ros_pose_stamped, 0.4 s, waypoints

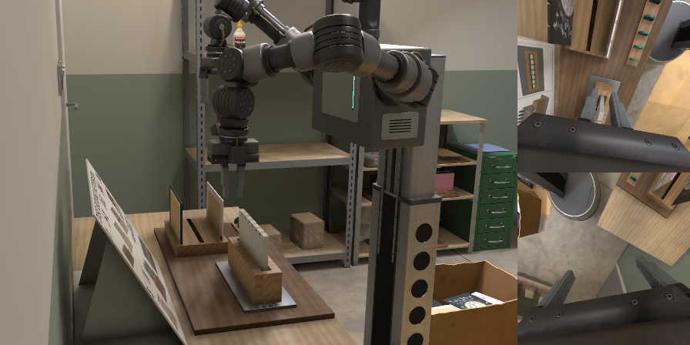R 431 -219 336, 0 0 -100, 82 57 0, 110. L 558 273 182, 0 0 -100, -100 10 0, 22. Base. Camera 1042 1605 578, -37 -90 -24, -93 38 1
right_pose: {position: {x: 0.4308, y: -0.2189, z: 0.3363}, orientation: {x: 0.463, y: 0.887, z: -0.001, w: 0.002}}
right_gripper: {position: 0.1100}
left_pose: {position: {x: 0.5580, y: 0.2728, z: 0.1817}, orientation: {x: -0.671, y: 0.741, z: -0.002, w: 0.001}}
left_gripper: {position: 0.0218}
base: {forward: 0.0000, left: 0.0000, turn_left: 0.000}

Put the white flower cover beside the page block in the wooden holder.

right_pose: {position: {x: 0.4309, y: -0.2192, z: 0.3361}, orientation: {x: 0.463, y: 0.887, z: -0.001, w: 0.001}}
left_pose: {position: {x: 0.5521, y: 0.1162, z: 0.1799}, orientation: {x: -0.671, y: 0.741, z: -0.003, w: 0.000}}
base: {forward: -0.0001, left: 0.0000, turn_left: 0.000}
